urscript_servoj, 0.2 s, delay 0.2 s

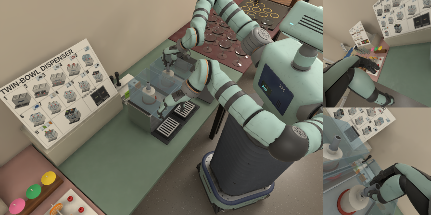R joints 112 93 -98 132 98 -101 135, 445 -326 1077, 6 -2 -100, 78 -63 5, 8, tips 13 28 104, 20 48 106, 5 49 105. L joints 114 43 -77 92 108 -101 109, 542 18 1162, 1 0 -100, -100 -4 -1, 65, tips 13 0 105, 20 -78 106, 6 -78 105. Torso joints 255. Base. Camera 718 477 1807, -18 -60 -78, -96 28 1
servoj([1.9513, 1.6175, -1.7126, 2.3073, 1.7050, -1.7692, 2.3590]) # right
rq_move(229) # right
set_thumb([0.013, 0.028, 0.104]) # right
set_index([0.020, 0.048, 0.106]) # right
set_middle([0.005, 0.049, 0.105]) # right
servoj([1.9939, 0.7459, -1.3486, 1.6027, 1.8784, -1.7624, 1.8945]) # left
rq_move(49) # left
set_thumb([0.013, 0.000, 0.105]) # left
set_index([0.020, -0.078, 0.106]) # left
set_middle([0.006, -0.078, 0.105]) # left
set_torso([0.255])
set_base([0.000, 0.000, 0.0000])

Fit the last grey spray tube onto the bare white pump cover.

servoj([1.9271, 1.6127, -1.7193, 2.3132, 1.6717, -1.7522, 2.3694]) # right
rq_move(255) # right
set_thumb([0.014, 0.039, 0.100]) # right
set_index([0.019, 0.041, 0.103]) # right
set_middle([0.004, 0.043, 0.103]) # right
set_base([0.000, 0.000, 0.0004])
